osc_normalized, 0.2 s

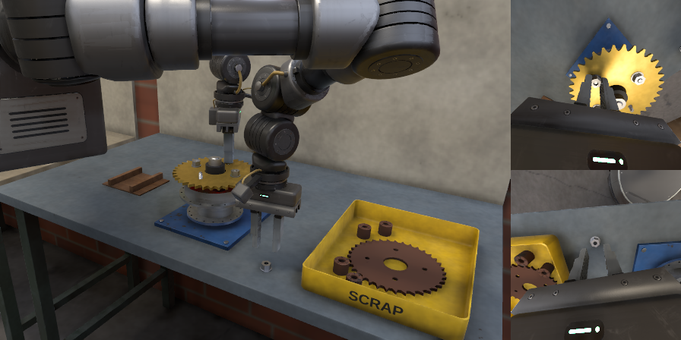R 382 -261 60, 0 0 -100, -54 84 0, 28. L 458 -16 145, 0 0 -100, -62 -79 0, 16. Base. Camera -54 -786 471, 57 74 -36, 80 -60 3

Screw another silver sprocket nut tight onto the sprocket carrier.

[0.005, -0.001, -0.100, 0.000, 0.000, 0.000, 0.49, -0.002, 0.000, -0.001, 0.002, 0.002, -0.487, 1.00, 0.000, 0.000, 0.000]
